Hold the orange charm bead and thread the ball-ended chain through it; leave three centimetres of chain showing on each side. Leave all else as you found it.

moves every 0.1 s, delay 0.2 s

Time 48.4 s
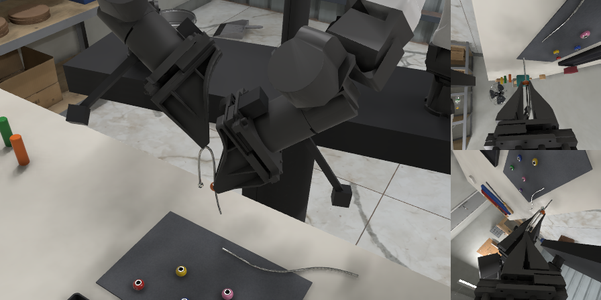C538 R493584356570557457502559581000 L494597359414551507491498400013

hold
hold
hold
hold
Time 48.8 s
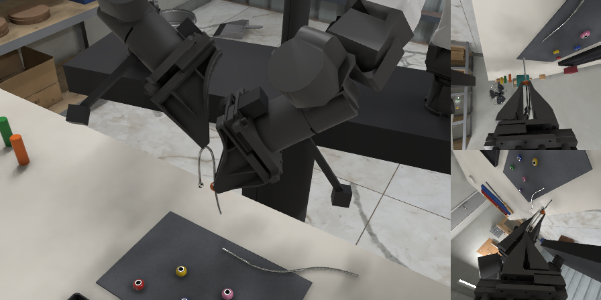C538 R493584356570557457502559581000 L494597359414551507491498400013

hold
hold
hold
hold
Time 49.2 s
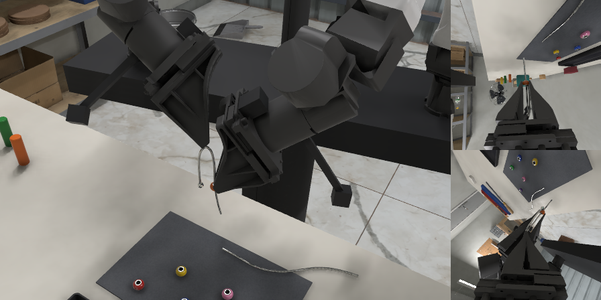C538 R493584356570557457502559581000 L494597359414551507491498400013

hold
hold
hold
hold
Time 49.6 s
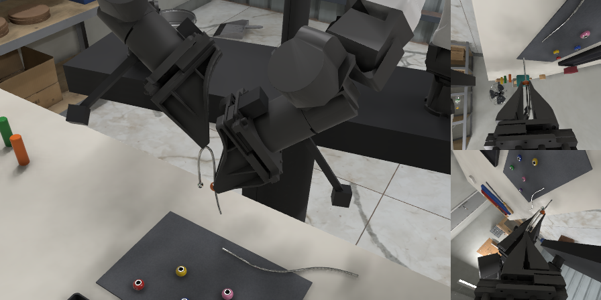C538 R493584356570557457502559581000 L494597359414551507491498400013

hold
hold
hold
hold
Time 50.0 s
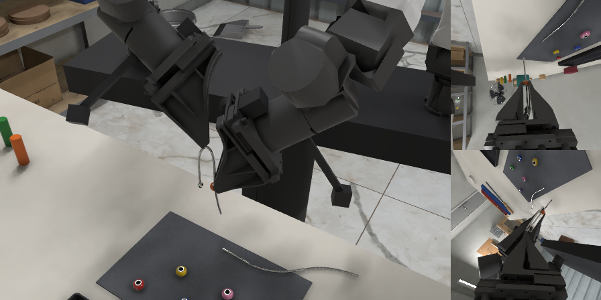C538 R493584356570557457502559581000 L494597359414551507491498400013

hold
hold
hold
hold
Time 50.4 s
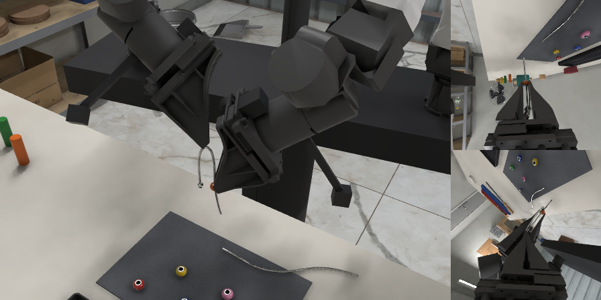C538 R493584356570557457502559581000 L494597359414551507491498400013

hold
hold
hold
hold
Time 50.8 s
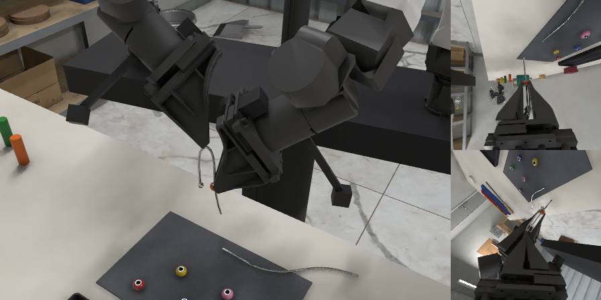C538 R493584356570557457502559581000 L494597359414551507491498400013

hold
hold
hold
hold
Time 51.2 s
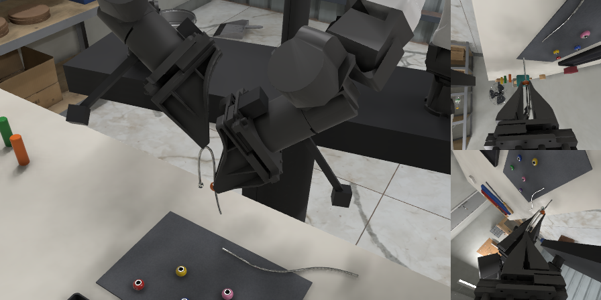C538 R493584356570557457502559581000 L494597359414551507491498400013

hold
hold
hold
hold
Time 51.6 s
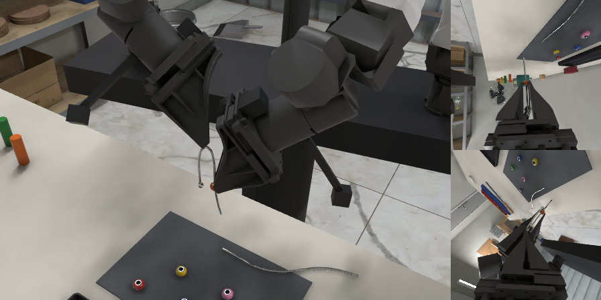C538 R493584356570557457502559581000 L494597359414551507491498400013

hold
hold
hold
hold
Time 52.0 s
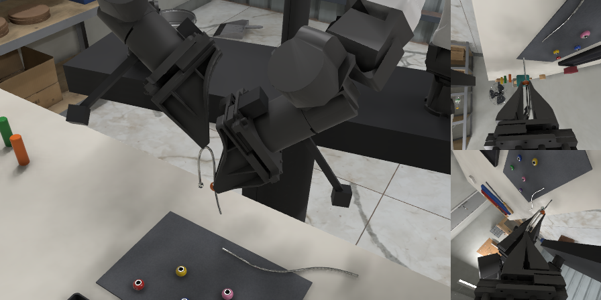C538 R493584356570557457502559581000 L494597359414551507491498400013

hold
hold
hold
hold
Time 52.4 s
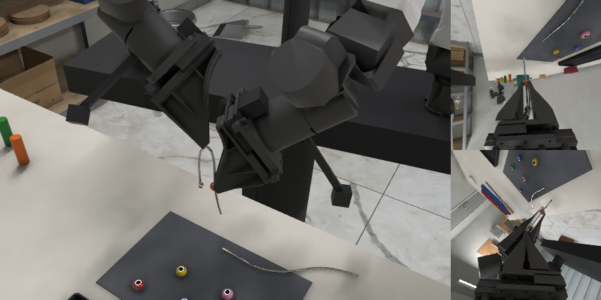C538 R493584356570557457502559581000 L494597359414551507491498400013

hold
hold
hold
hold
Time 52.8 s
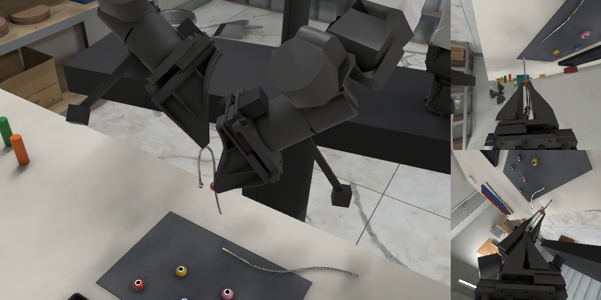C538 R493584356570557457502559581000 L494597359414551507491498400013

hold
hold
hold
hold
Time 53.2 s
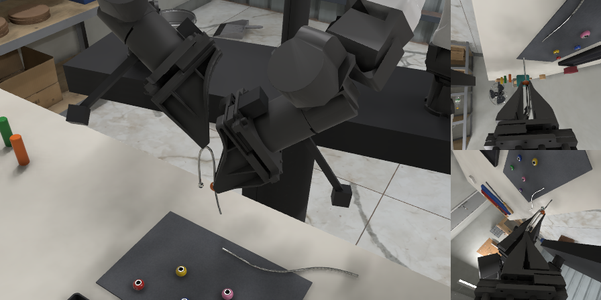C538 R493584356570557457502559581000 L494597359414551507491498400013

hold
hold
hold
hold
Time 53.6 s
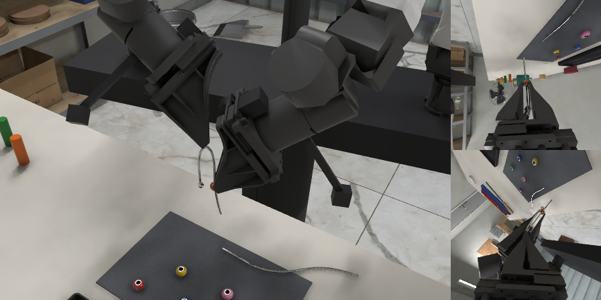C538 R493584356570557457502559581000 L494597359414551507491498400013

hold
hold
hold
hold
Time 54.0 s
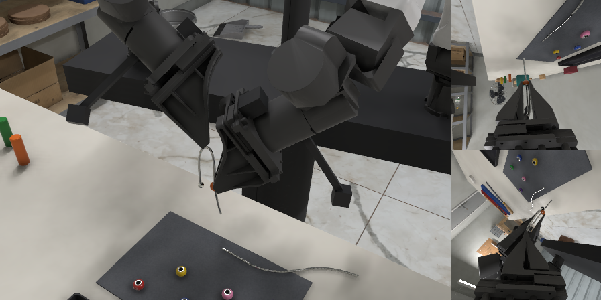C538 R493584356570557457502559581000 L494597359414551507491498400013

hold
hold
hold
hold
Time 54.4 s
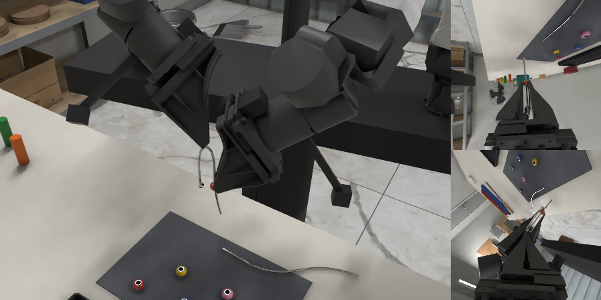C538 R493584356570557457502559581000 L494597359414551507491498400013

hold
hold
R496507498 L497496501496498499500
R491513497501500499500 L495498503490496498500
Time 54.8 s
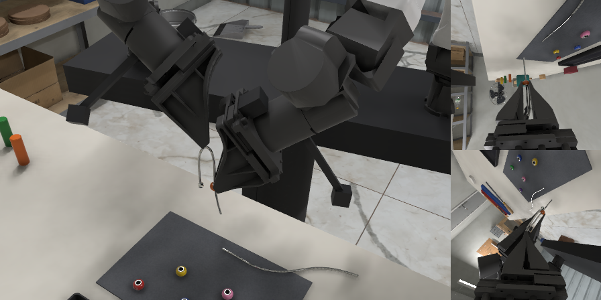C538 R493584356570557457502559581000 L494597359414551507491498400013

R485521498 L494501505484494496500
R479526498501500498500 L493505506480493494500
R475529499 L491507508478493494500
R475530501500500498500 L490508509479493495500
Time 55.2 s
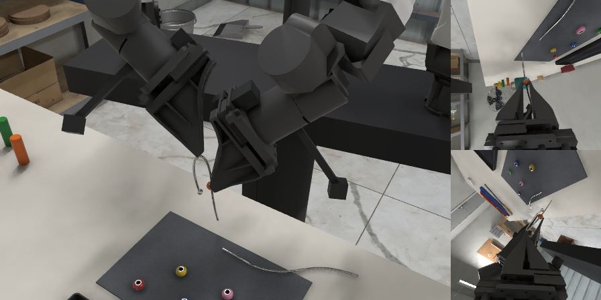C538 R489589355570557457502558581000 L492598360417555494496483401013

R477529503 L489509510481494496500
R477529505 L487512511483494496500
R477529507500499499500 L487517515486495495500
R479528509 L489519516489497496500
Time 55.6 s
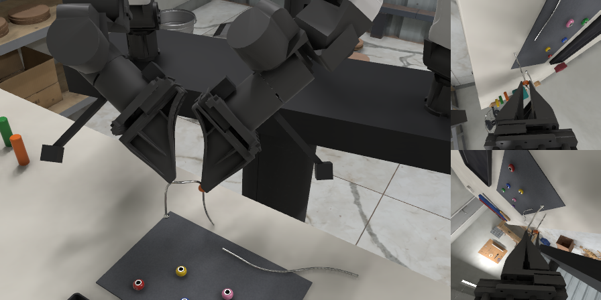C538 R479601356571556457504558582000 L487601364422555471503457410013

R481525512500500499500 L488520516493498497500
R483523515 L485520516496499499500
R484521516 L484519517
R486519514 L485517516
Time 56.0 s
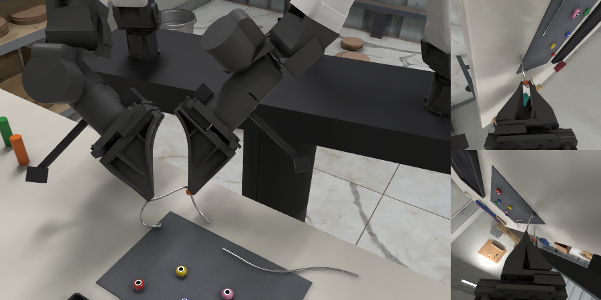C538 R471611360572555458504557582000 L483608370426555460505446416013

R489515511 L488513512
R493511508 L491509508
R496506505 L495504505
L497502503
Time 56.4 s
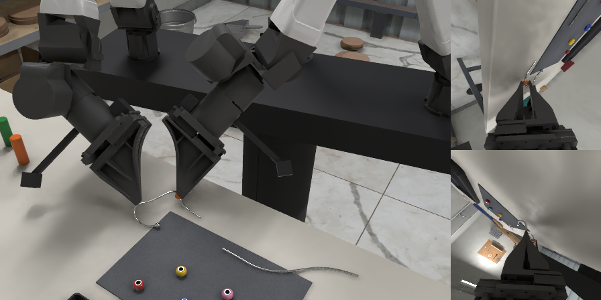C538 R467617365572555458504557582000 L478615376426555460505445416013

hold
hold
hold
hold
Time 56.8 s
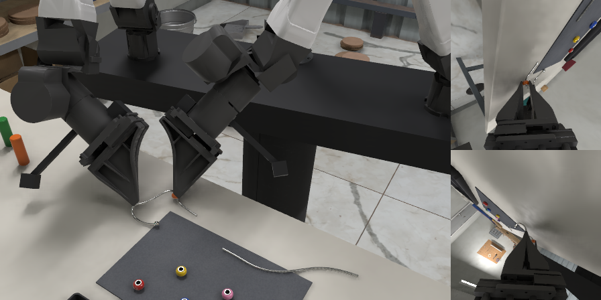C538 R466618365572555458504558582000 L478615376426554460505445417013

R500502501500500499516 L499500501500500500513
L498499501
L499499501501500500500
R499500500501501500511 L501503503502500499508
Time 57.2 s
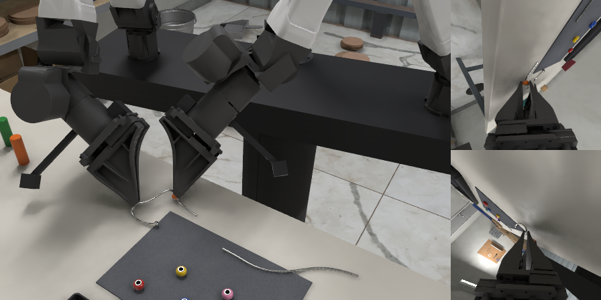C538 R466618366572555457504558582016 L477613376426553459506444417026

R498493501502503499500 L502495503503498499500
R494487504505508499512 L506488502505496498508
R489473504506513498500 L513474502508492499500
R480463503507517498511 L521466502510488500508
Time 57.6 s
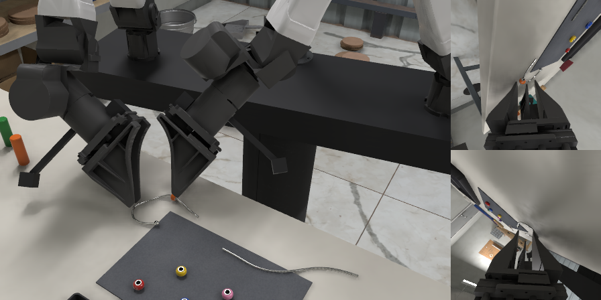C538 R465616366571555456508556583039 L478611375428555458509447416042

R473463504508519498500 L528464501510486501500
R467469506509519498500 L534468499509485501500
R465474507509518498500 L537473499509485501500
R467476507508516498500 L536479499508487500500
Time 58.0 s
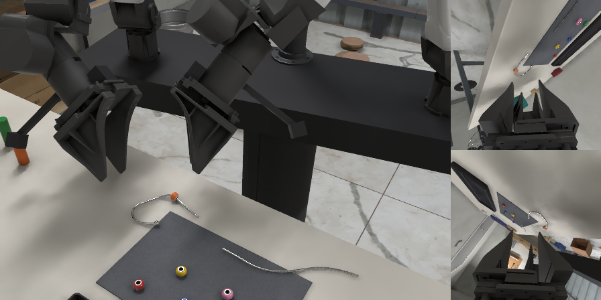C538 R454601368559559445533545583050 L490598376436562454525460412050

R474480505505513499500 L528485500506490499500
R483486503503508499500 L519491500504493499500
R491492502 L511495500
R495495500501502500500
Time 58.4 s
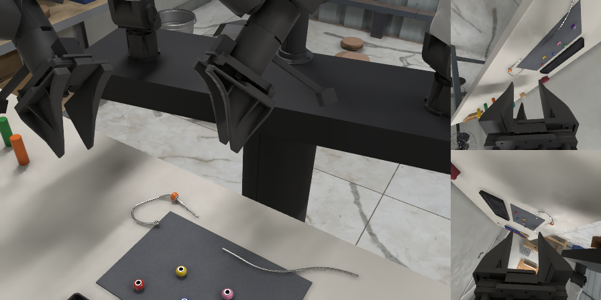C538 R446595370552562441545539580050 L499593376442566451535466413050

hold
hold
hold
hold
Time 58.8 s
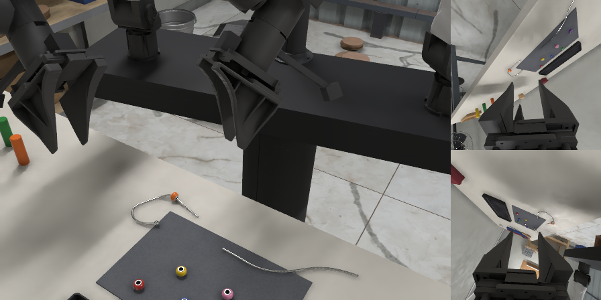C538 R445595370552562441546537580050 L499592376442566451536467413050

hold
hold
hold
hold
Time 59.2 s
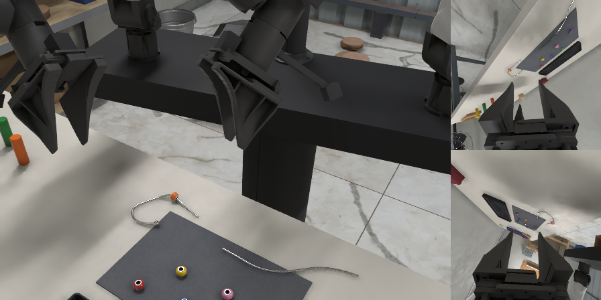C538 R445595370552562441546538580050 L499592376442566451536467413050

hold
hold
hold
hold
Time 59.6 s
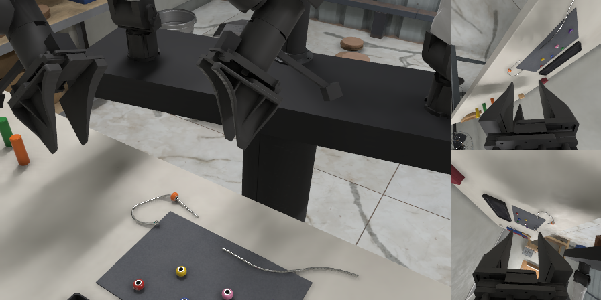C538 R445595370552562441546538580050 L499592376442566451536467413050

done
